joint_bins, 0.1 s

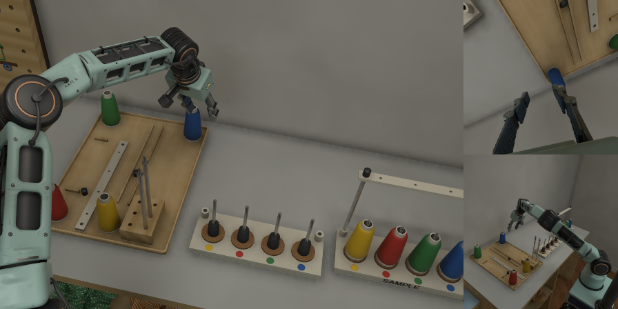R joints -26 59 -63 71 60 57 -22, 741 -83 181, 38 -10 -92, 24 97 -1, 59. Torso joints 386. Base. Camera -209 -309 1028, 69 10 -72, 20 -98 6

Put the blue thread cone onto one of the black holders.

135 135 128 107 127 138 140 108 128 128 128 128
